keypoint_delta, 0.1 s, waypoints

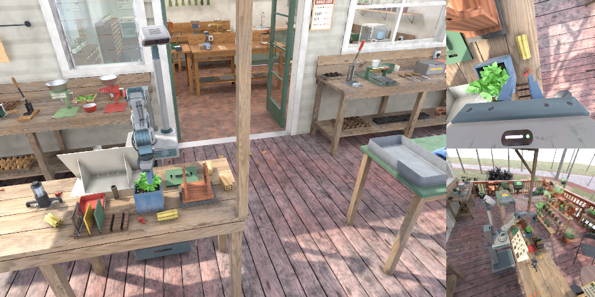R -365 785 1059, 0 100 0, 8 0 -100, 32. Base. Camera 1034, -1 51 86, 100 3 0

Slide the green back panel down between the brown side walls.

R475502492508501499494500498 B500500501
